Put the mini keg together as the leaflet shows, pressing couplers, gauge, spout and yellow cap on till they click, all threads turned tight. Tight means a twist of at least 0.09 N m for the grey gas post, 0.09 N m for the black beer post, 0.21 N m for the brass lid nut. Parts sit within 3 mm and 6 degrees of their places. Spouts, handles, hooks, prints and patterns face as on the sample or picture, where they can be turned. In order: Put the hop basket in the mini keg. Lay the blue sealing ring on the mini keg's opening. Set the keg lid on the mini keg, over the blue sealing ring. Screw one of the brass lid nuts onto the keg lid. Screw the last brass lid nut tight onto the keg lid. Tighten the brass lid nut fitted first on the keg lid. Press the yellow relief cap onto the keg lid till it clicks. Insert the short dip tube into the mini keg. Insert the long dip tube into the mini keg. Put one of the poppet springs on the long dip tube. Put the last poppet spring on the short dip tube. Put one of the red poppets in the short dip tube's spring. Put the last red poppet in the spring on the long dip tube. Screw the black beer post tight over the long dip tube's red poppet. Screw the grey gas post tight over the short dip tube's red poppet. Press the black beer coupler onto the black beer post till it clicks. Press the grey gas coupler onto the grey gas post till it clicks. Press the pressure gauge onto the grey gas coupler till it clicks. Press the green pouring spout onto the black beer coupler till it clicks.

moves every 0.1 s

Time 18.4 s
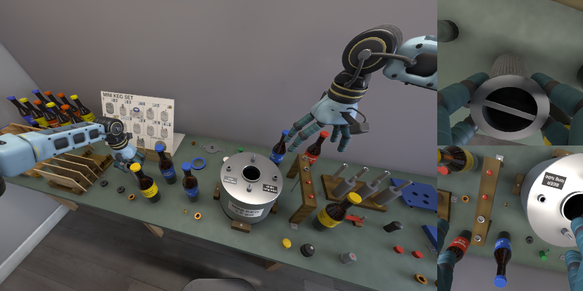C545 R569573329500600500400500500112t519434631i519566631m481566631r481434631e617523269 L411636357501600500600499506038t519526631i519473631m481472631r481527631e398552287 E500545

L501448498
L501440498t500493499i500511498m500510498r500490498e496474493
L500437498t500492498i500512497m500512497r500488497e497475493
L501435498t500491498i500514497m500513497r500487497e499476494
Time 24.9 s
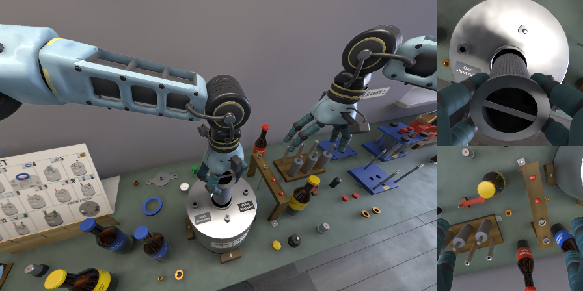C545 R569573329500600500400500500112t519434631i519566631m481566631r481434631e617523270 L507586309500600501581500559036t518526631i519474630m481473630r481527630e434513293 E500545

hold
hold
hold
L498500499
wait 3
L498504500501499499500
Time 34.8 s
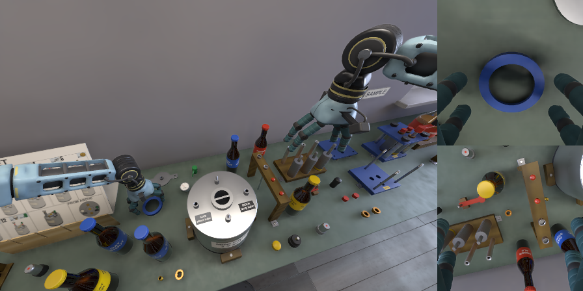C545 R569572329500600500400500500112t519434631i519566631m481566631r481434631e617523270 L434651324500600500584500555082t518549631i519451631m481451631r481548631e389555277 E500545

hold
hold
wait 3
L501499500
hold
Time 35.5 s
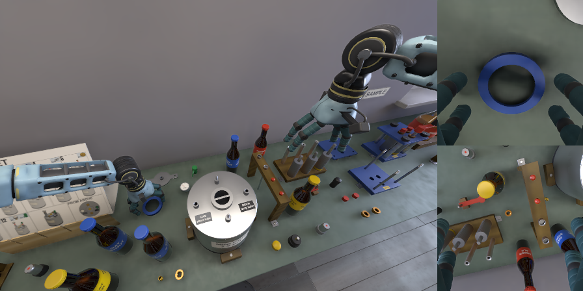C545 R569572330500600500400500500112t519434631i519566631m481566631r481434631e617523270 L435651324500600500584500555082t518549631i519451631m481451631r481548631e389555277 E500545

hold
L501500499
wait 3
L500507499
L500513499
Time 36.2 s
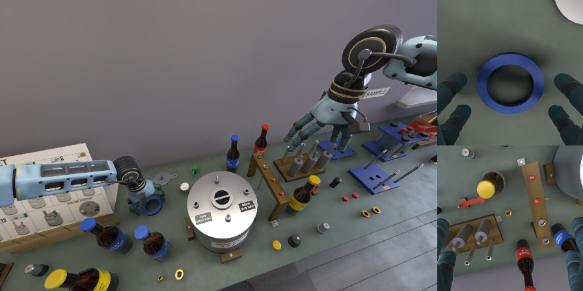C545 R569572330500600500400500500112t519434631i519566631m481566631r481434631e617523270 L435652324500600500584500555082t518549631i519451631m481451631r481548631e389555277 E500545

L500517499
L500515499
hold
L500504499
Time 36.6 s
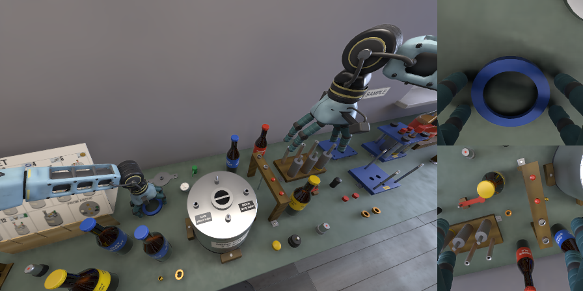C545 R569572330500600500400500500112t519434631i519566631m481566631r481434631e617523270 L435657324500600500584500555082t518549631i519451631m481451631r481548631e391558279 E500545

hold
Lt500494500i500505500m500505500r500495500
hold
Lt500495500r500495500
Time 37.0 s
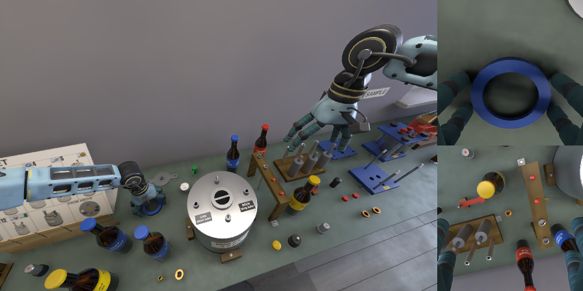C545 R569572330500600500400500500112t519434631i519566631m481566631r481434631e617523270 L435657324500600500584500555075t518545631i519454631m481454631r481546631e391558279 E500545

Lt500495500i500505500m500505500r500495500
Li500505500m500505500r500496500
Lt500498500i500502500m500502500r500498500
Lt500499500i500502500m500502500r500498500
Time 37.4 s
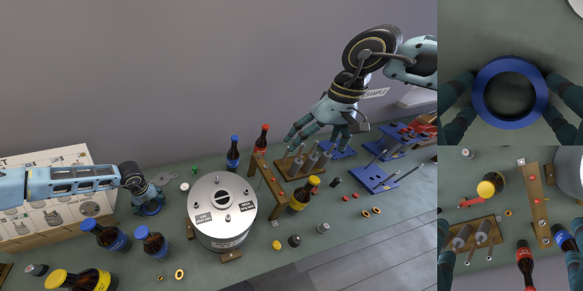C545 R569572330500600500400500500112t519434631i519566631m481566631r481434631e617523270 L435657324500600500584500555065t518540631i519459631m481459631r481540631e391558279 E500545

Lt500498500r500498500
hold
Li500502500m500502500
Lr500498500
Lt500499500
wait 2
L500488499t500499500
L500475499
L500459500
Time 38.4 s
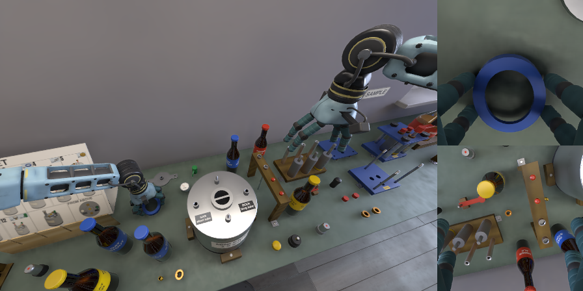C545 R569572329500600500400500500112t519434631i519566631m481566631r481434631e617523270 L435654324500600500584500555063t518539631i519460631m481460631r481539631e390557278 E500545

L500448499
L500440499
L500436499
L501435499
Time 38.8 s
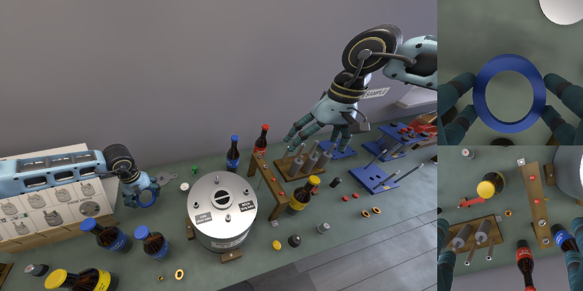C545 R569572330500600500400500500112t519434631i519566631m481566631r481434631e617523270 L435635324500600501584499555063t518539631i519460631m481460631r481539631e386551272 E500545

L503435498
L509436497e499481495
L516438495
L529445493
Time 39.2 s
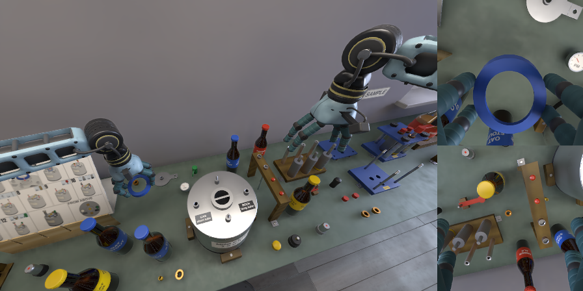C545 R569572330500600500400500500112t519434631i519566631m481566631r481434631e617523270 L436616324500600501584499555063t518539631i519460631m481460631r481539631e384545269 E500545

L541453490
L552465488
L558474487498499500500
L562481487e533479536
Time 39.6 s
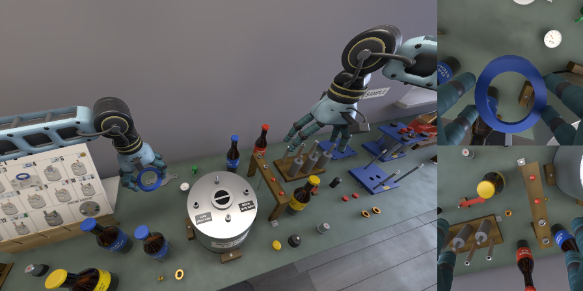C545 R569573330500600500400500500112t519434631i519566631m481566631r481434631e617523270 L453600320500600500584500555063t518539631i519460631m481460631r481539631e390539276 E500545

L564484486e538478536
L564486486
L564487485
L565487485
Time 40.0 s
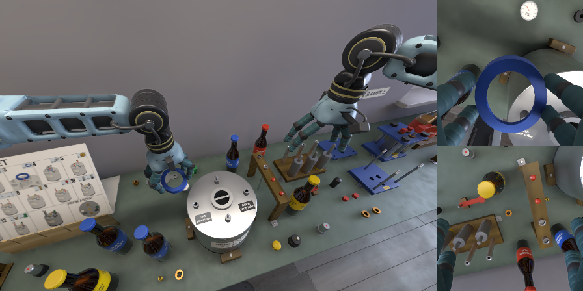C545 R569572329500600500400500500112t519434631i519566631m481566631r481434631e617523270 L471595316499600499583501555063t518539631i519460631m481460631r481539631e404532288 E500545

L565487485499499499500
L565491486
L562498486e555491521
L553514488
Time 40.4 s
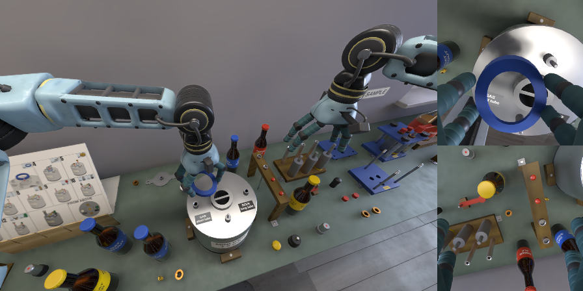C545 R569573329500600500400500500112t519434631i519566631m481566631r481434631e617523270 L496592311499600498583502556063t518539631i519460631m481460631r481539631e422528297 E500545

L541529490
L524535494
L512532496
L503521498
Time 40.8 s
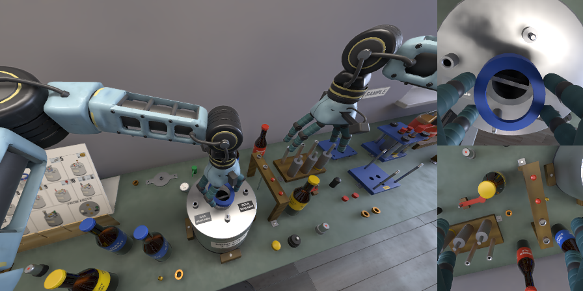C545 R569573329500600500400500500112t519434631i519566631m481566631r481434631e616523270 L506601309499600498583502556063t518539631i519460631m481460631r481539631e432531302 E500545

L500510498500500499500
hold
hold
hold
hold
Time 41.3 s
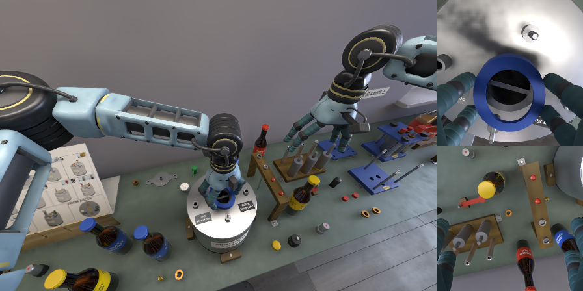C545 R569573329500600500400500500112t519434631i519566631m481566631r481434631e616523270 L507604309500600498583501556063t518539631i519460631m481460631r481539631e433532302 E500545

hold
hold
L498500499
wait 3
L499503500501500501500
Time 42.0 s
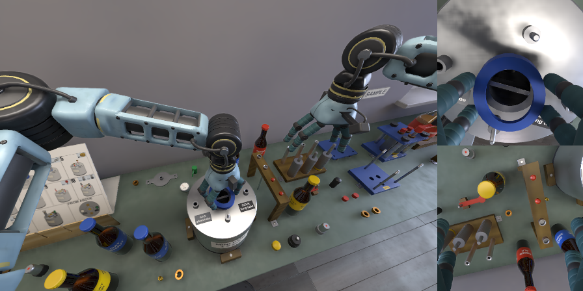C545 R569573329500600500400500500112t519434631i519566631m481566631r481434631e617523270 L507604309500600498583501556063t518539631i519460631m481460631r481539631e432532302 E500545

L499506500501500502500
L499508500
L499507500501500501500
hold
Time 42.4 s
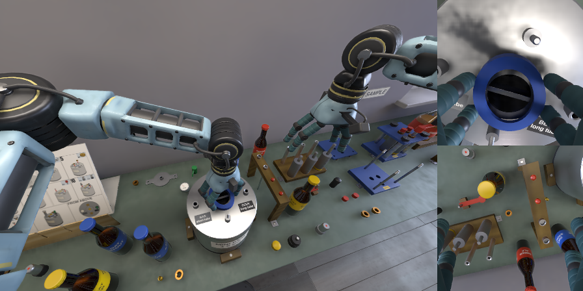C545 R569573329500600500400500500112t519434631i519566631m481566631r481434631e616523270 L507607309498600499583502556063t518539631i519460631m481460631r481539631e434533302 E500545

L499502499
Lt500502500i500499500m500499500r500502500
Lt500506500i500495500m500494500r500506500
Lt500509500i500492500m500492500r500509500
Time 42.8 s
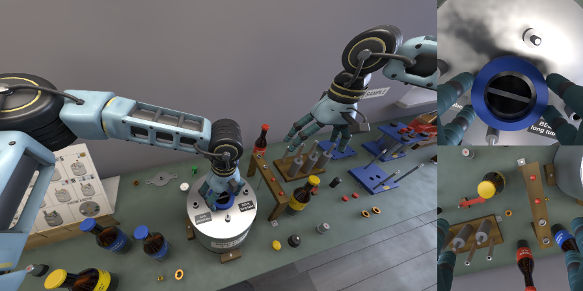C545 R569573329500600500400500500112t519434631i519566631m481566631r481434631e616523270 L507607309498600499583502556070t518543631i519457631m481457631r481542631e434533303 E500545

Lt500508500i500493500m500493500r500508500
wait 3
Lm500499500
hold
hold
L499501498501500499500
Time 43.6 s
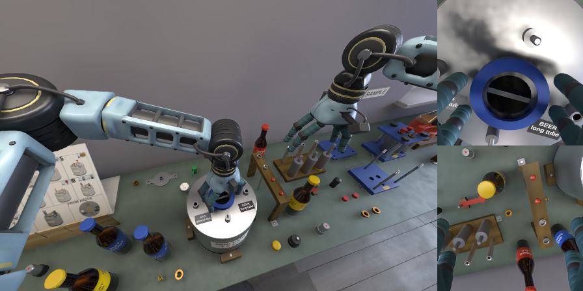C545 R569573329500600500400500500112t519434631i519566631m481566631r481434631e616523270 L507607309498600499583502556082t518549631i519452631m481451631r481549631e434533303 E500545

L498502497501500498500
L498502497
hold
L499500499500500499500
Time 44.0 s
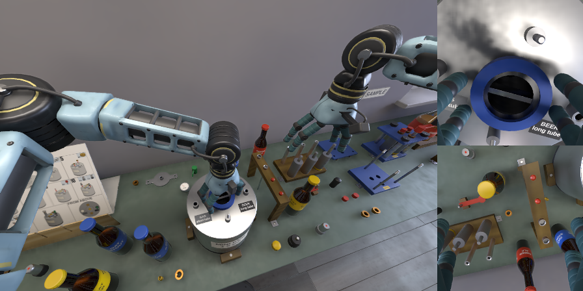C545 R569573329500600500400500500112t519434631i519566631m481566631r481434631e617523270 L506608309500600500583500556082t518549631i519452631m481451631r481549631e433533302 E500545

hold
Lt500495500i500504500m500504500r500495500
hold
Lt500495500i500504500m500504500
Lt500496500i500504500m500504500r500496500
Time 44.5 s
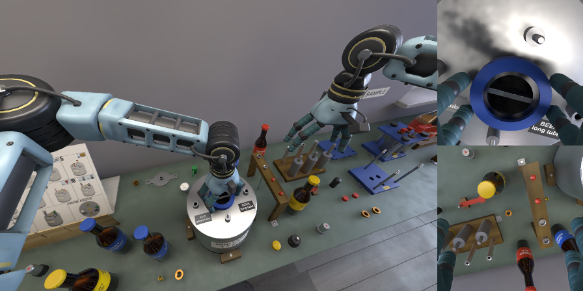C545 R569573329500600500400500500112t519434631i519566631m481566631r481434631e616523270 L507608309500600500583500556074t518544631i519455631m481455631r481545631e433533302 E500545

Lt500499500i500502500m500502500r500498500
Lt500499500r500498500
Lt500498500i500502500m500501500r500498500
hold
Lt500499500i500501500r500499500
Lt500502500i500499500m500499500r500502500
Lt500504500i500497500m500497500r500504500
